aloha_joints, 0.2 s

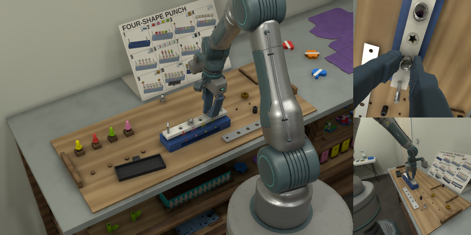R joints 21 27 115 9 40 72, 487 -146 84, 2 10 -100, 99 -16 0, 19. Torso joints 191. Base. Camera -482 761 1174, 60 -47 -65, -64 -77 -4
[0.359, 0.464, 2.009, 0.152, 0.690, 1.256, 0.22, 0.191, 0.000, 0.000, 0.000]

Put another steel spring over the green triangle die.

[0.366, 0.465, 2.013, 0.161, 0.684, 1.241, 0.00, 0.191, 0.000, 0.000, 0.000]
